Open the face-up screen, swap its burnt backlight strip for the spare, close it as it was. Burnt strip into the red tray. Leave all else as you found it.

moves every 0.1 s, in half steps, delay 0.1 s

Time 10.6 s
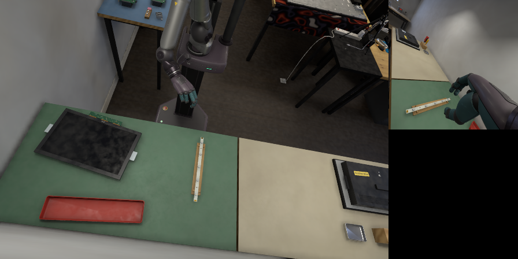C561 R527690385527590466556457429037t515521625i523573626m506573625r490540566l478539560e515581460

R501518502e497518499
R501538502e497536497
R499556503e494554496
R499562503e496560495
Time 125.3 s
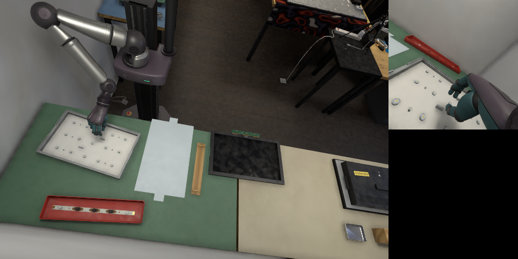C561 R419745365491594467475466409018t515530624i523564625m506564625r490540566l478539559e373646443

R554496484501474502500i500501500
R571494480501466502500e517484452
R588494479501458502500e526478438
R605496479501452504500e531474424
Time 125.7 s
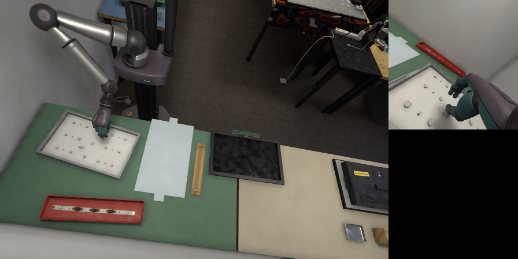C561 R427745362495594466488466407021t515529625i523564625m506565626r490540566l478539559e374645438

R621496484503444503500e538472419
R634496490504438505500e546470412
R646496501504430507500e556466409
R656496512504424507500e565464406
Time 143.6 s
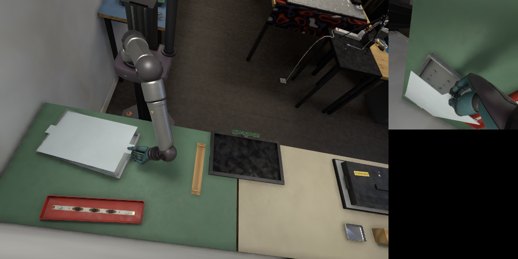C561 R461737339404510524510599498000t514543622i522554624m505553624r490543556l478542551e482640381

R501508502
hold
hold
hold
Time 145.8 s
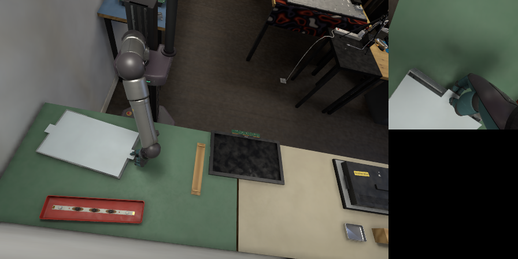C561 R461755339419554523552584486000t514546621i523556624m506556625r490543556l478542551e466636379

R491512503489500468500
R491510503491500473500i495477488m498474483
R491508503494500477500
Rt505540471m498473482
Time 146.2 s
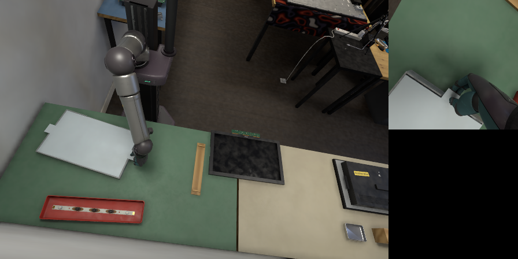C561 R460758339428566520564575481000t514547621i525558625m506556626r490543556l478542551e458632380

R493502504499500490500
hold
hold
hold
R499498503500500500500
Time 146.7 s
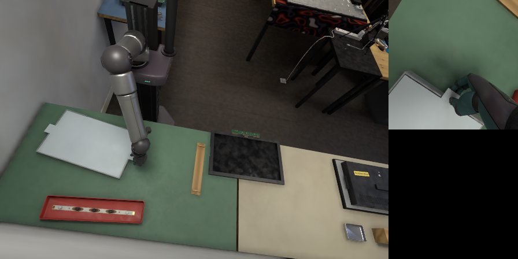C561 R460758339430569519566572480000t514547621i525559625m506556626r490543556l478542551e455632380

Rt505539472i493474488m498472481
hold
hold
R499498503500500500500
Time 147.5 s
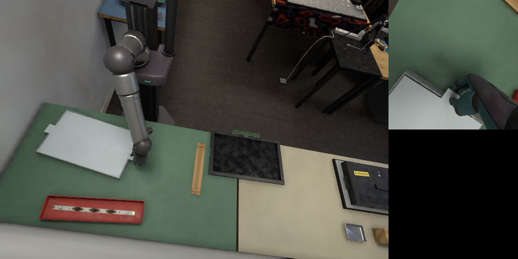C561 R460758339428567519564574480000t514547621i525558625m506556626r490543556l478542551e457632380

Rt502520490i497488495m499486492
Rt500499500i500500501m499500500
Rt500498500i501502500m500502500
Rt500496500i500503500m501504500
Rt500489501i500506499m501508499r500498502l500499501
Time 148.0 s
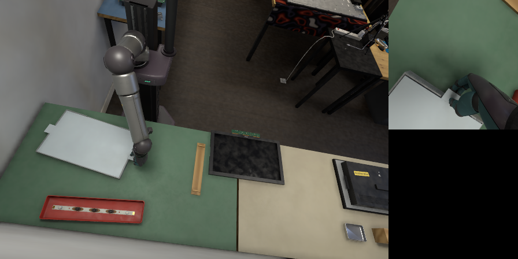C561 R460758339428567519564574480000t514545621i525562626m505558627r490543556l478542551e457632380

Rt501484502i499507499m501508498r500499504l501497503
Rt501486503i499507500m501505499r500498507l500498505
Rt501493502i498504500r500499506l500499503
R511500496500498494500i499501500m500499500r500500504l500500502
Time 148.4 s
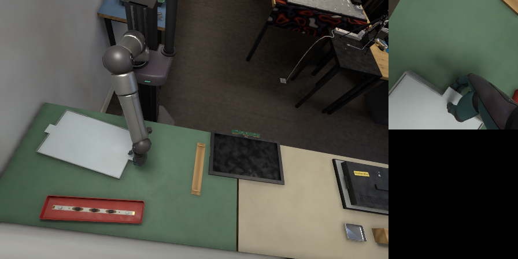C561 R460758340429568519565574480022t515531623i525569625m506567625r490541560l479539554e457632380

R528504490501498489500i500496500m500498500r500500502l501500502
R544486487i500494500r500500502
R552452484499500490500
R551410487499500490500r500500502l500500502
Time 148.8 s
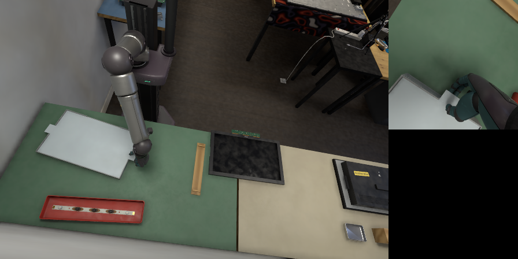C561 R463758338431570519567571481022t515529624i524567625m506565625r490541564l479539557e456633380

R545374489497500491500r500499501
R537360492497500491500l500500502
R532362493497500491500
R526382495499500492500
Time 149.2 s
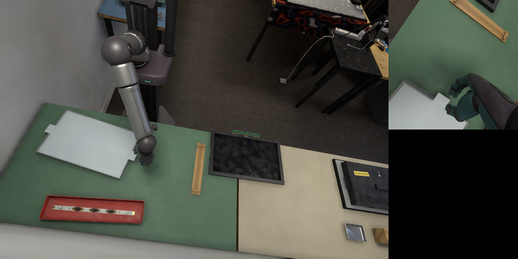C561 R471743336435574518571568480021t515529624i523565625m506565625r490540566l479539559e455624385

R520406495500500494500
R514436497501500496500
hold
hold
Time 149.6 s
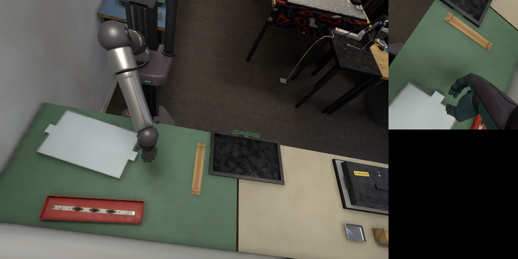C561 R475727335438576517573565479021t515529624i523564625m506565625r490540566l479539560e454617391

R499494503
hold
hold
B500501500
B497506500
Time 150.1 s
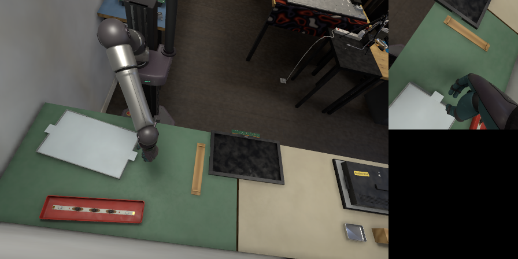C561 R475725335438576518574564479021t515529624i523564625m506565625r490540566l479539560e454616392

B493515500
B488526500
B484536500
B480544501
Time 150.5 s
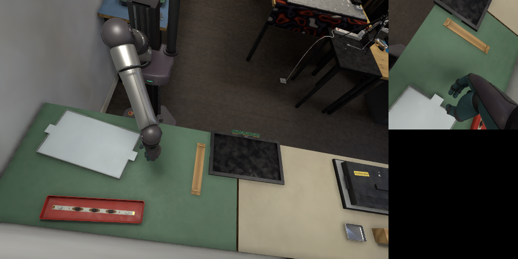C561 R480725336438577518574564479021t515529624i523564625m506565625r490540566l479539560e459616393

B477552501
B475557501
B473562500
B471564501
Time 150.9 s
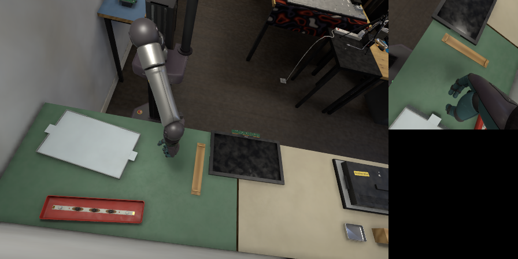C561 R506725343438576518574564480021t515529624i523564625m506565625r490540566l479539560e488616401

B471565501
B471563501
B473560500
B475556500
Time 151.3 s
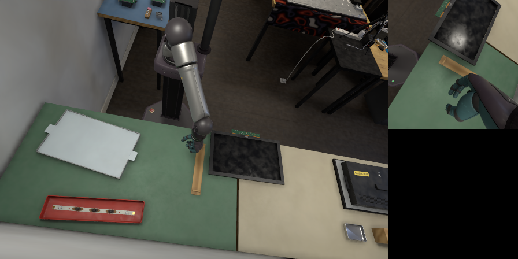C561 R531725350438576517574565480021t515529624i523564625m506565625r490540566l479539560e509616407

B478550501
B481542501
B485533500
B489524500
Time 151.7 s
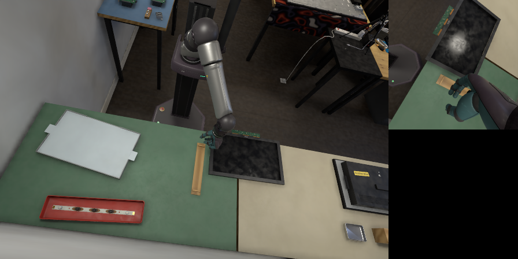C561 R554726356438576517574565480021t515529624i523564625m506565625r490540566l479539560e531616413

B494514500
hold
hold
hold
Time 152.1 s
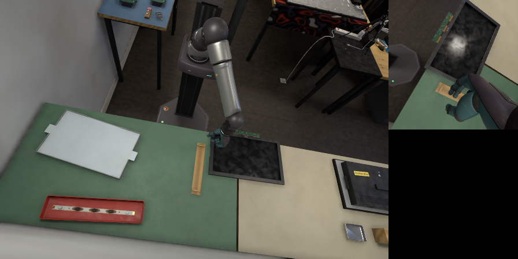C561 R561725358438576517574565480021t515529624i523564625m506565625r490540566l479539560e539616415

hold
hold
hold
hold
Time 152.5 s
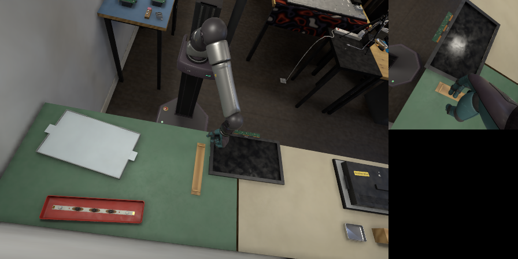C561 R561725358438576517574565480021t515529624i523564625m506565625r490540566l479539560e539616414

hold
R499498503
R507502502499500498500
R520508504496500495500
R539514504494502489500e514504497
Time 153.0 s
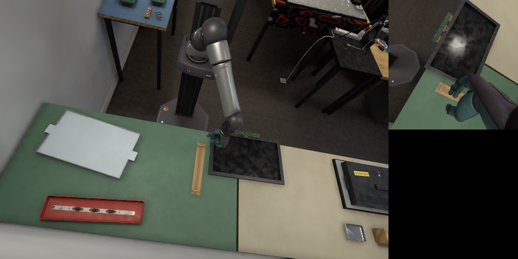C561 R561726358438577517574564480021t515529624i523564625m506565625r490540566l479539560e539616414

R561522505492502484500e520504497
R582528506488504477500e527504497
R604534509486506471500e532506495
R620538512482510466500e539506495
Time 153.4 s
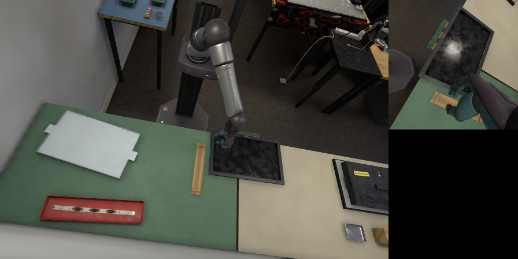C561 R571729358445582515579557476021t515529624i523564625m506565625r490540566l479539560e541617414

R636540515481514462500e545508495
R647540517479518458500e552510497
R654538519479522457500e557512500
R658534522476526455500e562512502
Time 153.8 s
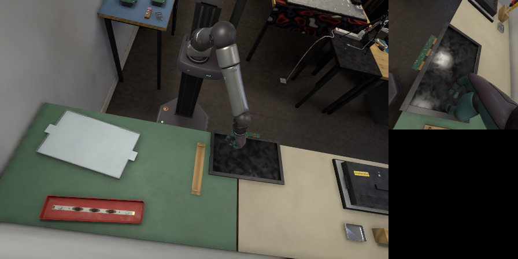C561 R593736359463592509586538466021t515529624i523564625m506565625r490540566l479539560e548617414

R656530523476532455500e567512505
R651524527474538454500e572512507
R641522530474544456500
R629518532473548457500
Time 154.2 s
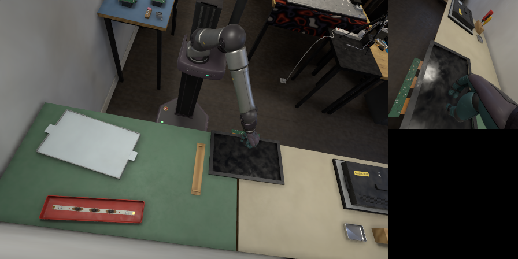C561 R618741362486599502585513449021t515529624i523564625m506565625r490540566l479539560e558619414

R615516535474552460500e587520521
R600514540473556463500e594522527
R586514547473560465500e601524535
R567512553473564469500e606528544
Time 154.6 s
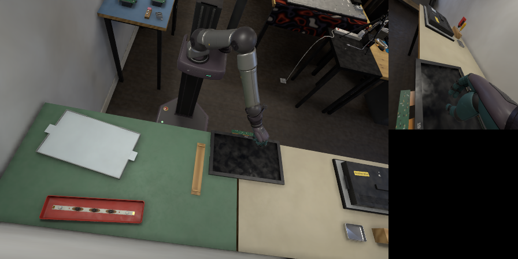C561 R637744367506599490568488427021t515529624i523564625m506565625r490540566l479539560e570622417

R546510560472566474500e609530554
R526510569469564479500e610530562
R504504575467562484500e606532569
R484500577466558486500e602532575
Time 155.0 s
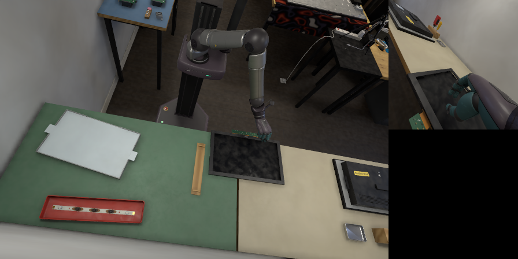C561 R645746375514595472537469413021t515529624i523564625m506565625r490540566l479539560e586625424

R470492578463554491500e592532578
R457486578462550494500e582530580
R452480576461544498500e573530579
R449474572462538500500e564526575
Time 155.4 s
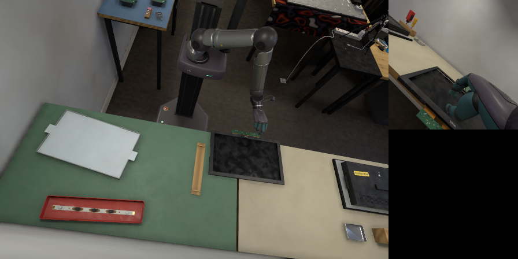C561 R641745386508587452510451413021t515529624i523564625m506565625r490540566l479539560e600630435

R449472568465532503500e553524569
R453470560467526503500e542518562
R459472552472522503500e535518552
R466474541476516504500e527516542
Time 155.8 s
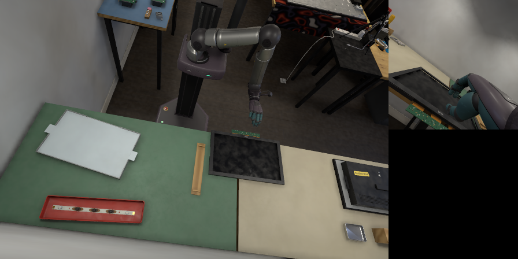C561 R633741395498577437497437423021t515529624i523564625m506565625r490540566l479539560e609633446

R476480529482512504500e519512530
R483488518
hold
R495496504
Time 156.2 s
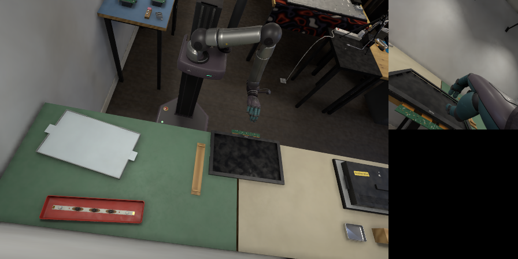C561 R629737400493571430493430429021t515529624i523564625m506565625r490540566l479539560e612635452

hold
R499498503
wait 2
R499520503492500501500
R501544502484500501500
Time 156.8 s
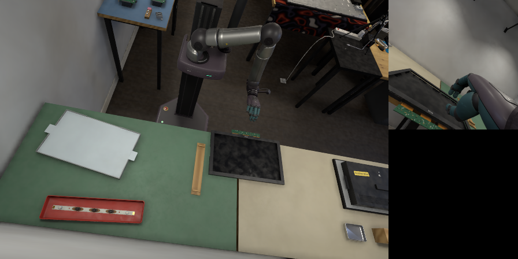C561 R629737400492571430493429429021t515529624i523564625m506565625r490540566l479539560e612635452

R503578503473500501500
R506600504465500502500
R506618504459500503500
R504620501455500505500
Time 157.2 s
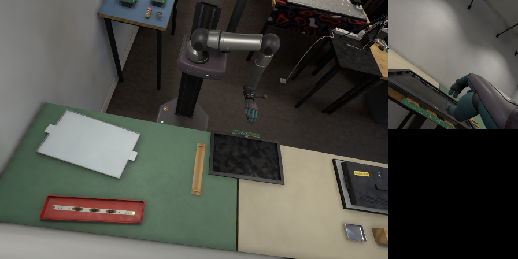C561 R630748400492561421493421440021t515529624i523564625m506565625r490540566l479539560e619649454

R500606494459500503500
R496584482463500502500e516658552
R496556470473498501500
R494534458484498501500
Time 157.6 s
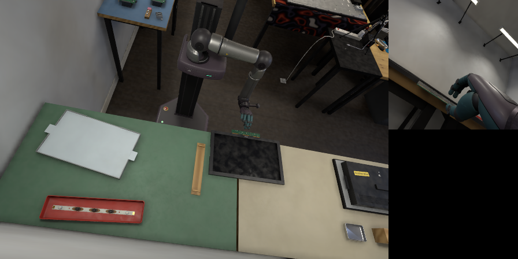C561 R630763398490542410495409458021t515529624i523564625m506565625r490540566l479539560e625677458

R495516455
R493508456
R495502468498500501500
hold
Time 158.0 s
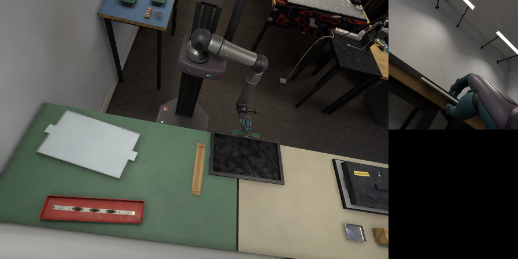C561 R629766391490537408496407463021t515529624i523564625m506565625r490540566l479539560e624686460

hold
Rt500505500i500496500m500495500
hold
Ri500496500m500495500
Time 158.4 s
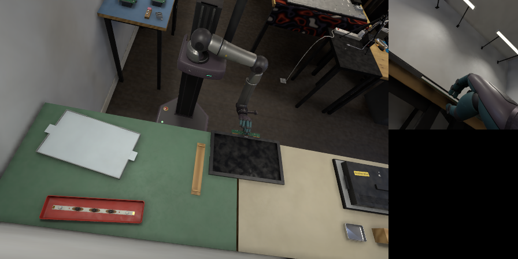C561 R629766390490537408496407463017t515531624i523563625m506563625r490540566l479539560e624687459

Rt500504500i500496500m500495500
Rt500504500i500496500m500495500
Rt500504500i500496500m500495500
Rt500504500i500496500m500499500
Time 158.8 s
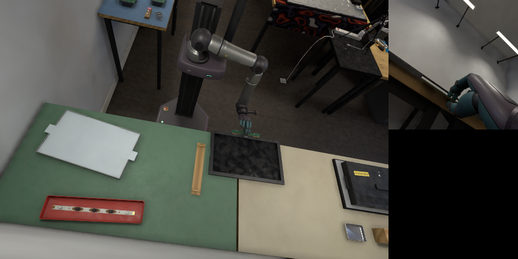C561 R629766390490537408496407463007t515536624i524558625m507557626r490540566l479539560e624687459

Rt500504500i500495500
Rt500504500i500501500
Ri500499500m500498499
Rt502519492i498489496m499489495r500501499l500500499
R498500501t505537478i495478490m498479488r500500497l500500497
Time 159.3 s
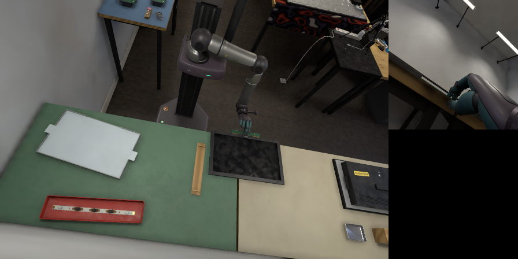C561 R629766390490537408496407463002t515540625i524557626m507557626r490540566l479539560e624687459

Rt509547463i493471483m497473482l501500497
Rt508546464i493473484r500500497
Rt508547464m497474483r500500497l501501498
Ri493474485l500500498
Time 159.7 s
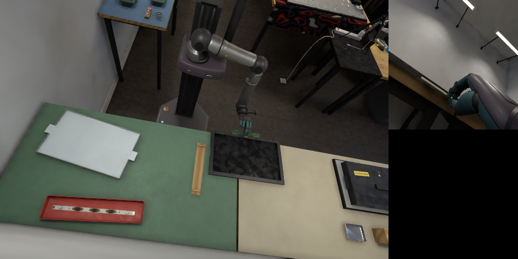C561 R629766389490536407496407464000t516542623i524554625m507555625r490540563l479539557e624687459

Rr500500497l500500498
Rr500500497l500500498
hold
R498496501r500501498l500501498
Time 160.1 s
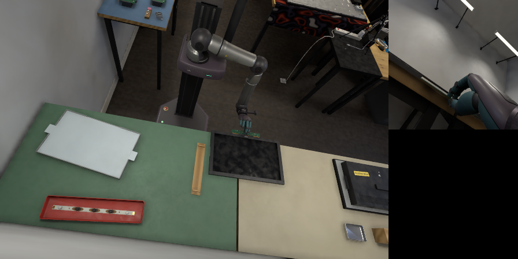C561 R629766390490535407496406465000t515542623i524554625m506555625r491540559l479539554e624688459

R497480499
R499456496
R497424492r499501499l500501499
R497398484
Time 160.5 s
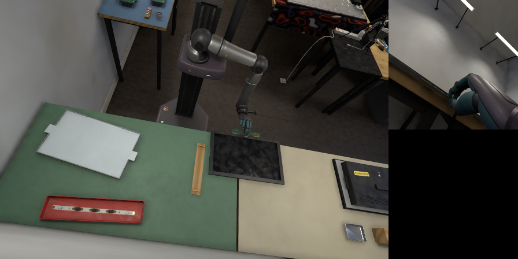C561 R629764389490536407496407465000t515542623i524554625m506555625r491541558l479540552e624686459

R495374474e497372499
R494360464r500501499l500501499e490364497
R492354452504500499500e480360492
R490354440506502498500e470358487
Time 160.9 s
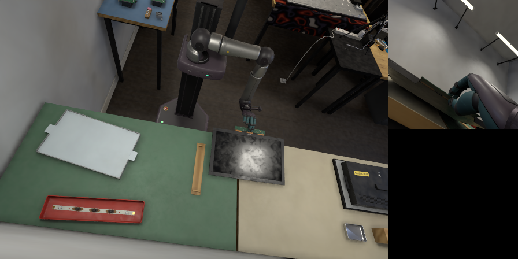C561 R629748386491537408496407463000t515543623i524553625m507553624r490542557l478542552e624669458

R488358428510502499500
R487362418516500499500
R485368406525500498500t509545467i493473485r500501499
R483376396530500496500
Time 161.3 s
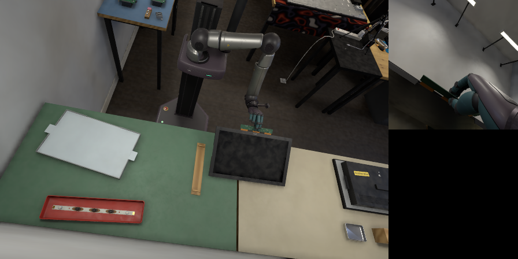C561 R628727376490541409495409459000t515544622i524554625m507554625r490542556l478542551e619647456

R482384386537500496500
R483394377542500494500
R483404369545500495500t508543468i493472484m497473482
R481410365547500495500
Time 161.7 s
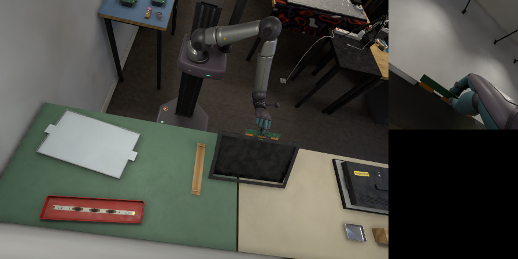C561 R626710360491557418494418443000t515545622i524554626m507555626r490543556l478542551e605625450

R483406377542498494500e409434470
R485396395536498494500
R489374432526498495500i493472483m497473480
R486356465518498496500
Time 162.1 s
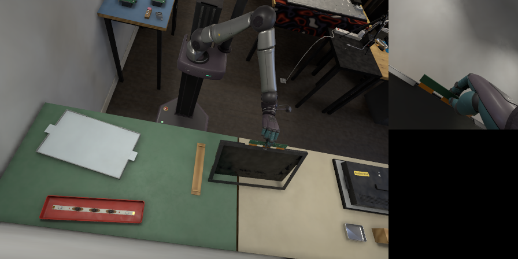C561 R623698340492575434491434425000t515545622i524554625m506555626r490543556l478542551e590613444

R454372488509500497500
R415404499504502499500
R378444501502504499500
R356472500500506500500
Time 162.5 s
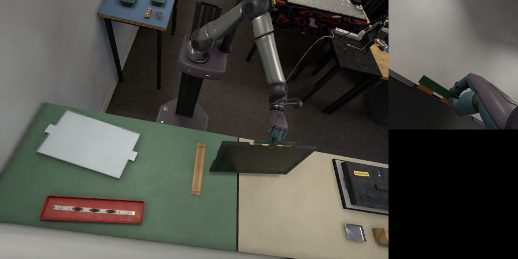C561 R618679336494581441491441420000t514545622i524554625m507555626r490543556l478542551e578604448

R346486502498506501500
R343494503498506501500t509542469i493473484m497472479
R343496505498506501500
R341498506498506501500
